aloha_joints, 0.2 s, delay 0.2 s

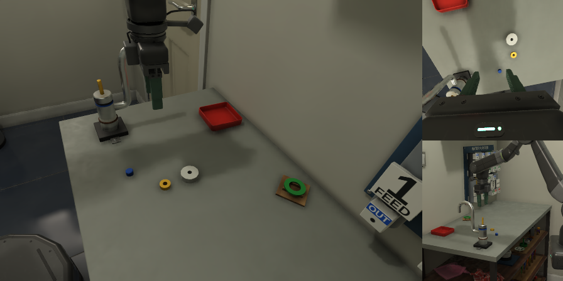R joints 22 43 69 0 68 3, 567 -279 197, 0 0 -100, -43 -90 0, 58. Torso joints 452. Base. Camera 300 -671 481, 58 48 -66, 68 -73 7
[0.389, 0.750, 1.200, -0.003, 1.189, 0.058, 0.53, 0.452, 0.000, 0.000, 0.000]

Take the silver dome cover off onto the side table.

[0.221, 0.635, 1.395, 0.003, 1.111, 0.282, 0.53, 0.452, 0.000, 0.000, 0.000]
